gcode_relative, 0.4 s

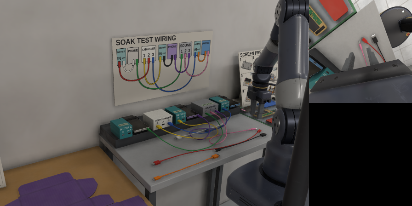R 393 -258 81, 0 0 -100, -96 27 0, 40. Base. Camera -379 798 591, 78 -51 -35, -54 -84 1

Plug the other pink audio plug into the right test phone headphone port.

G91 G1 X0.3 Y0.1 Z-4.9 A0.1 B0.0 C-0.2 S39.9
